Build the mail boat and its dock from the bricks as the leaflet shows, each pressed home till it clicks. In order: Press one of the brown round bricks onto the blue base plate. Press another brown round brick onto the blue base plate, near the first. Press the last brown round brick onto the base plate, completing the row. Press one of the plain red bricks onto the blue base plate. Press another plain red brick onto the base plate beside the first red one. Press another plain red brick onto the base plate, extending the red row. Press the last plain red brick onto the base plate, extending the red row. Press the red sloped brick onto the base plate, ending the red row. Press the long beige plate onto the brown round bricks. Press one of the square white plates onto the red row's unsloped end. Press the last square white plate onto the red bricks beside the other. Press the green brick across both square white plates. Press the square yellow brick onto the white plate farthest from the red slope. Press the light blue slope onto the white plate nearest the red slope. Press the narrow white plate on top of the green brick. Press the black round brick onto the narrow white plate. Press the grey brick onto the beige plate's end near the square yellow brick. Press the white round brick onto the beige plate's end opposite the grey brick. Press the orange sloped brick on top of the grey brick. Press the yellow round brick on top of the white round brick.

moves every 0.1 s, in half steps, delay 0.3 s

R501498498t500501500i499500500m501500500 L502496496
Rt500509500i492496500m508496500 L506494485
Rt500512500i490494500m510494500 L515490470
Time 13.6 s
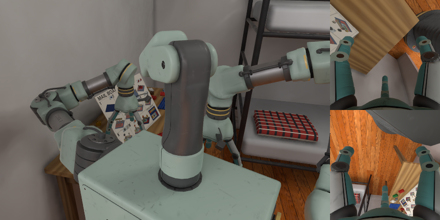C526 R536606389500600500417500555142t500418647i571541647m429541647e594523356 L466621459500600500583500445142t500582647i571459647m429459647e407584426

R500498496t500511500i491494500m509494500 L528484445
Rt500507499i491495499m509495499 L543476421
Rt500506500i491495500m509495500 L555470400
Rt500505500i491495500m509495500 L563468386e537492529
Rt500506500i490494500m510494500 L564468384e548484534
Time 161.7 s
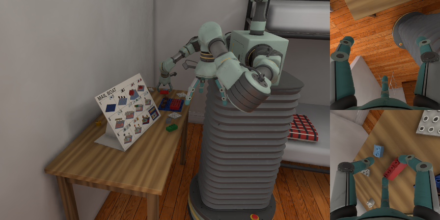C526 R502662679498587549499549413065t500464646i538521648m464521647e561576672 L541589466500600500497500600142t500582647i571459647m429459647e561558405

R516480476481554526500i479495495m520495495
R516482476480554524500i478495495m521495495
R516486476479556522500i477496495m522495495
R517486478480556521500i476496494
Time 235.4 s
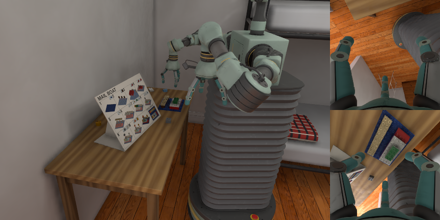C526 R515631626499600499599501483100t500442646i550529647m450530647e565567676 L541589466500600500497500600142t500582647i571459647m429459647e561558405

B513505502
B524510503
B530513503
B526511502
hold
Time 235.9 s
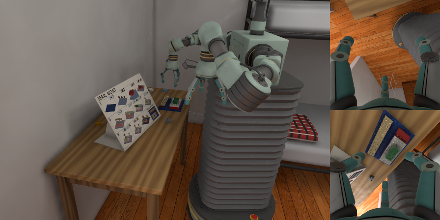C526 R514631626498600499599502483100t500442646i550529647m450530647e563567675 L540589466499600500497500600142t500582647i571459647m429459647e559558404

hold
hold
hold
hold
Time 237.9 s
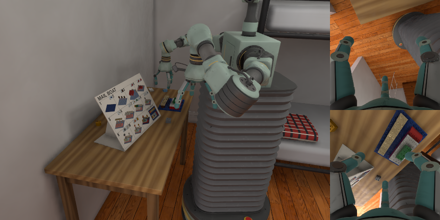C526 R503633621499600499599501484100t500442646i550529647m450530647e553569671 L531591461500600500497500600142t500582647i571459647m429459647e551560400

R502556499e497562499 L504558500e498560501
R502554499e497562499 L504556500e498560501
R502548499e497558499 L502548499e497556502
R503534501e497544499 L502534499e497542502
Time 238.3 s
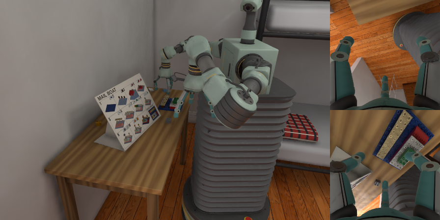C526 R503643620499600499599501484100t500442646i550529647m450530647e553578671 L530601461500600500497500600142t500582647i571459647m429459647e551569400

hold
hold
hold
hold
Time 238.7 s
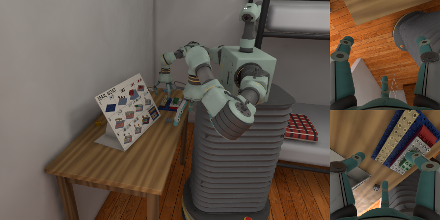C526 R503652620499600499599501484100t500442646i550529647m450530647e553587671 L531610461500600500497500600142t500582647i571459647m429459647e551578400

hold
R493482500500502500500t500511501i494496500m507496500
R479468501500506500500t500514501i490494500m510494500
R445460502500512500500t500511500i490494500m510494500
R413468503500520500500t500506500i490494500m510494500
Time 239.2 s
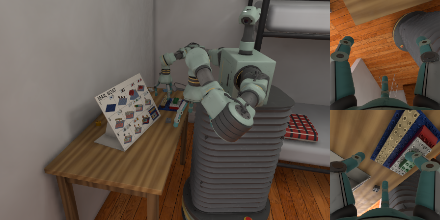C526 R503652621499600499599501484100t500442646i550529647m450530647e553588671 L531610461500600500497500600142t500582647i571459647m429459647e551579400

R379486505500528500500t500511500i490494500m510494500
R357500506500534500500t500504500i496498500m503498500
R345512506500538500500t500508498i491495498m509494498
R341516507500538500500t500504500i496498500m503498500 L503498501
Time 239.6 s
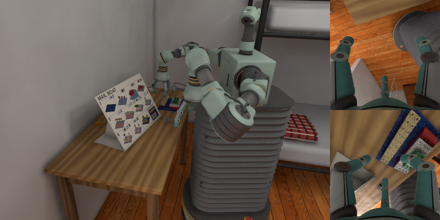C526 R497648621499600499598501479075t500455647i540523647m461523647e549587669 L531610461500600500497500600142t500582647i571459647m429459647e551579400

R347518505502536499500t500507498i492496498m507495498
R357518506503534501500t500515496i483490494m517490494
R375520505503530501500t500499500i500500501m500500501
R391522505501526502500i505503502m495503502
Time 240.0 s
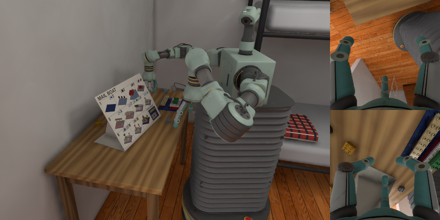C526 R473649622500600499592500461055t500465646i531518646m469518646e534588659 L531611461500600500497500600142t500582647i571459647m429459647e551579400

R412528504501522502500
R432532503501516502500
R457534502502512503500
R478532502
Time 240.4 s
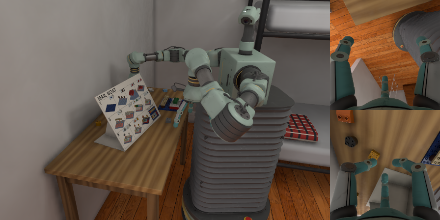C526 R452652623501600500584499445046t500468646i526515646m474515646e519590644 L531611461500600500497500600142t500582647i571459647m429459647e551579400

R492522502
hold
hold
R503498501500500500500
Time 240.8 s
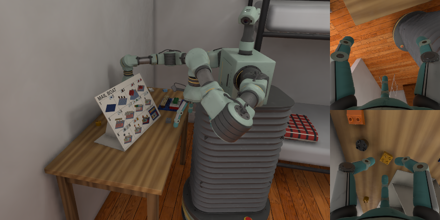C526 R443657623501600500579499439052t500465646i529517646m471517646e513593633 L531611460500600500497500600142t500582647i571459647m429459647e551579400

hold
hold
hold
R504516500
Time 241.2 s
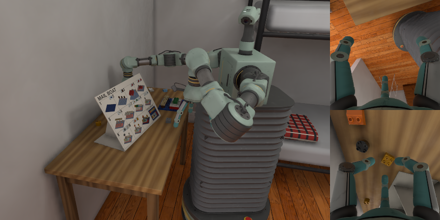C526 R442659623500600500579500439052t500465646i529517646m470517646e513594632 L531611461500600500497500600142t500582647i571459647m429459647e551579400

R504534500
R504550500500498500500
R504550500
R504542500
R504532500
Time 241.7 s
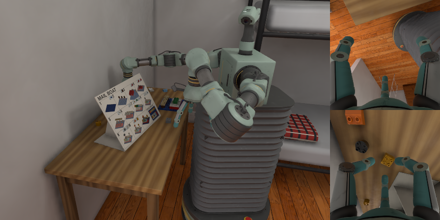C526 R442661623500600500579500439052t500465646i529517646m470517646e512595632 L531611460500600500497500600142t500582647i571459647m429459647e551579400

R503518501
hold
R503502501
Rt500503500i497498500m503498500
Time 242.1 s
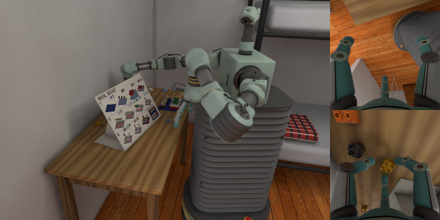C526 R443668623500600500580500439052t500465646i529517646m470517646e512599630 L531611461500600500497500600142t500582647i571459647m429459647e551579400

Rt500511500i490494500m510495500
Rt500511500m510495500
Rt500511500i490494500m510494500
Rt500511500i498499500m502499500
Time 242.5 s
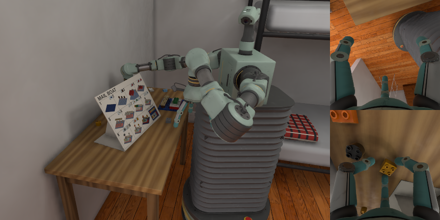C526 R442670623500600500580500440051t500466646i529517646m471517646e512600630 L531611461500600500497500600142t500582647i571459647m429459647e551579400

Rt500511500i500501499m499501499
Rt500500499i493498497m506498497
Rt500504496i483491493m517491493
Rt500512491i474485486m527485486
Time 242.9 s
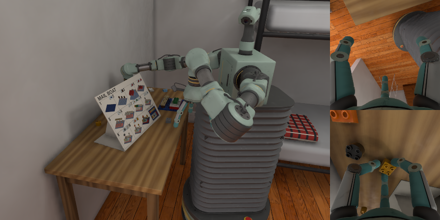C526 R443670623500600500580500440030t500481646i522511648m478512647e512600630 L531611460500600500497500600142t500582647i571459647m429459647e551579400

Rt500518489i469485481m531485481
Rm530487482
Rt500516491
hold
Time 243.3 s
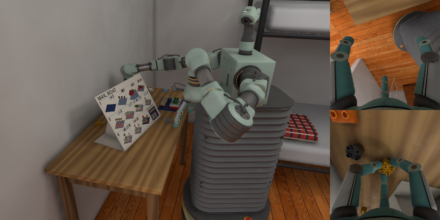C526 R442670623500600500580500439025t500484645i521509646m479509646e512600630 L531611461500600500497500600142t500582647i571459647m429459647e551579400

hold
hold
hold
R504496500
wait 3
R504474500t500515492i469488481m530487482
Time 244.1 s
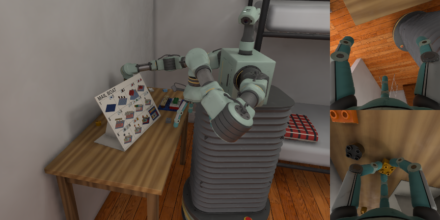C526 R443670623500600500580500439024t500485644i521509646m479509646e512600630 L531611461500600500497500600142t500582647i571459647m429459647e551579400

R507450500
R518416499500490500500e510454532
R535398496500476500500
R567402490502452499500
R596424485502430499500
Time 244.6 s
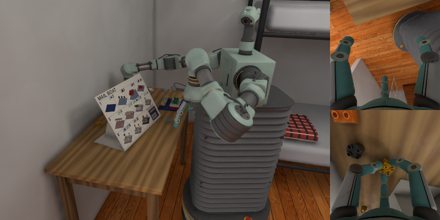C526 R443667623500600500580500439024t500485644i520509646m479509646e513599631 L531611461500600500497500600142t500582647i571459647m429459647e551579400

R617454481503416498500
R626474481503408498500
R628486479502406496500
R628492480502406496500
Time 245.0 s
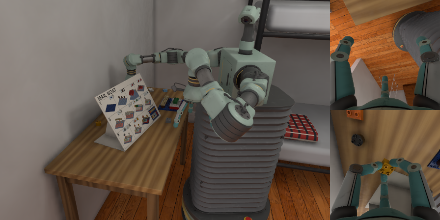C526 R450653622500600501590501456024t500485644i520509646m479509646e518591642 L531611460500600500497500600142t500582647i571459647m429459647e551579400

R628494480501406495500i468488481m531487481
R628496480501406495500
R628498480501406495500
R627498478503406493500
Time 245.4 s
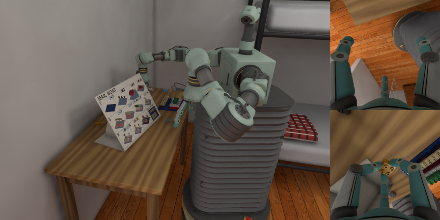C526 R470650619499600503600501505024t500485644i520509646m479509646e530591655 L531611461500600500496500600142t500582647i571459647m429459647e551579400

R627498478503406493500
R627498478503406493500
R623500480503410493500
R617506481501414495500
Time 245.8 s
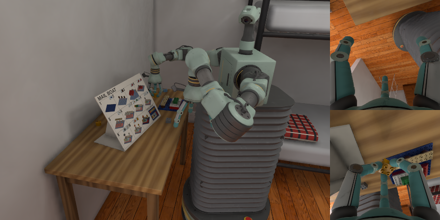C526 R489650616499600504585498553024t500485644i520509646m479509646e540592663 L531611461500600500497500600142t500582647i571459647m429459647e551579400

R600514484501426495500t500514493m532488481
R582522486501440495500
R555526490501458495500
R535528496
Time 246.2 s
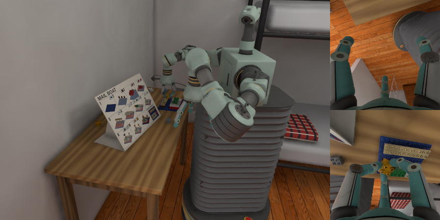C526 R508650613500600506549495587024t500485644i520509646m479509646e547592668 L531611461500600500497500600142t500582647i571459647m429459647e551579400

R517522497499488498500
R509514499
hold
R503502501500500500500
